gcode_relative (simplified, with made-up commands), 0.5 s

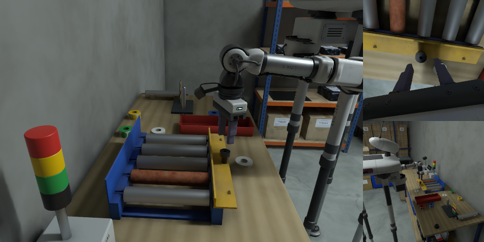R 605 362 150, 0 -1 -100, 25 -97 1, 46. Base. Camera 773 1018 500, -5 -91 -42, -100 5 1

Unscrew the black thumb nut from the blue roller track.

G91 G1 X0.7 Y7.8 Z-4.5 A0.2 B0.1 C0.3 S46.1
